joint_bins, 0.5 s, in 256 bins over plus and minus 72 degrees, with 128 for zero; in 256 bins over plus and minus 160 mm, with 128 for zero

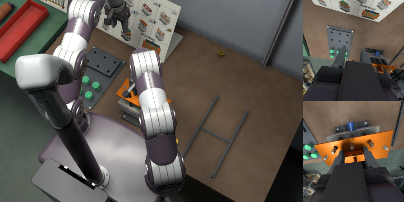R joints -43 37 30 86 0 27 43, 362 92 186, 0 0 -100, 0 -100 0, 60. L joints 15 44 16 65 0 55 -15, 550 321 290, 0 0 -100, 1 -100 0, 46. Torso joints 917. Base. Camera -238 -363 1573, 38 26 -89, 52 -85 -3

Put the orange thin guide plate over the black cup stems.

128 129 128 127 128 128 128 134 128 129 128 127 128 128 128 124 128 128 128 128
